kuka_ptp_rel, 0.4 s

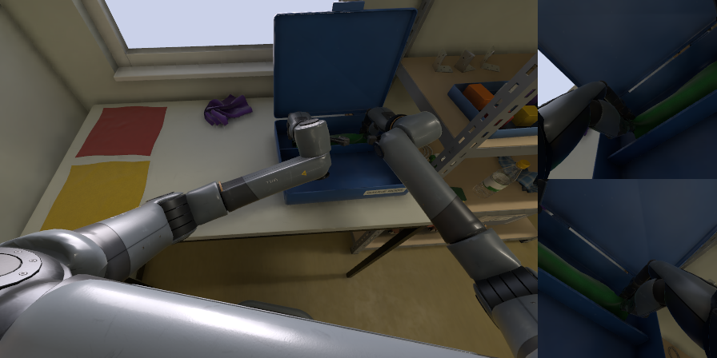R joints 26 36 -30 90 25 -44 24, 703 -201 867, 28 7 -96, 93 25 29, 0, tips 15 38 124, 24 51 125, 6 54 125, -13 48 121. L joints 37 12 -53 81 -15 -79 78, 650 5 865, 27 8 -96, -92 -26 -28, 0, tips 15 -37 124, 24 -51 125, 6 -50 125, -13 -48 121. Torso joints 654. Base. Head 10 56. Camera 120 12 1396, 55 10 -83, 17 -99 0

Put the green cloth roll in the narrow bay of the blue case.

R: PTP_REL {A1 0.30, A2 -0.21, A3 -0.11, A4 -0.57, A5 0.04, A6 0.20, A7 -0.11}
L: PTP_REL {A1 0.24, A2 -0.16, A3 0.02, A4 -0.75, A5 0.08, A6 0.46, A7 0.11}
